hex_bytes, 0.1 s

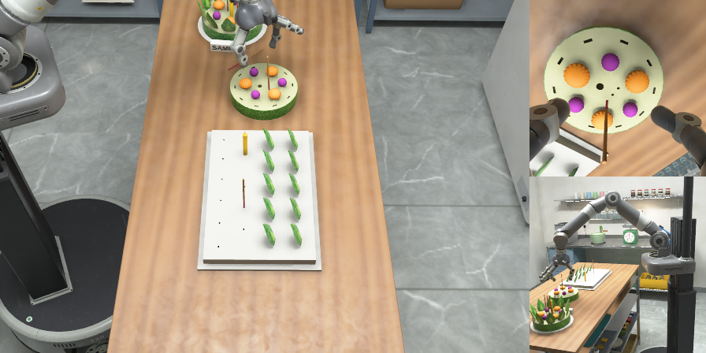R 4 1142 1310, 13 99 -3, 77 -8 64, 82, tips 0 -61 176, 30 125 157, 0 44 175, -30 124 157. Base. Camera 1293, 1 80 60, 100 -1 0

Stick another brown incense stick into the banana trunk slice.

82D8067E77EE83871A96B80082A7FC8008008008007D17DC800800800800800800
